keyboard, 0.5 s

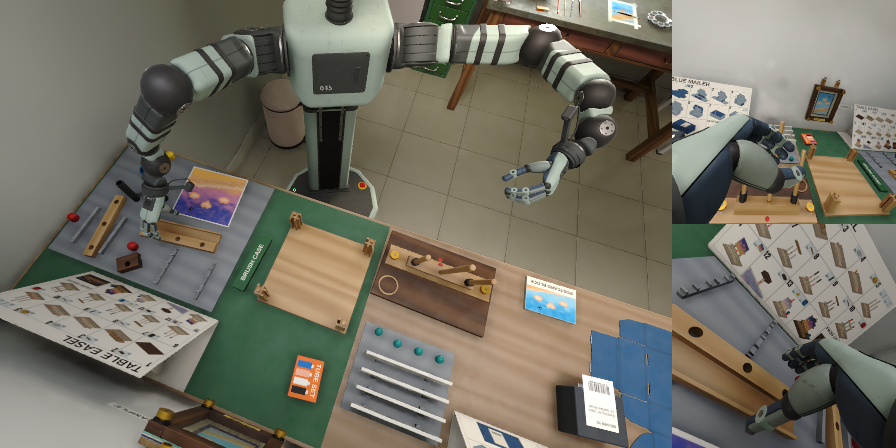R -477 886 399, 1 100 -2, -42 -2 -90, 77, tips 13 -5 105, 18 85 105, 4 85 105, -10 85 103. L 398 587 371, -87 49 5, 7 3 100, 20, tips 12 -23 105, 18 -55 105, 4 -55 105, -10 -56 102. Base. Camera 962, 3 91 42, 100 -3 0

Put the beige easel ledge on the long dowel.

R> a4 f4 i1 q10 L> x1
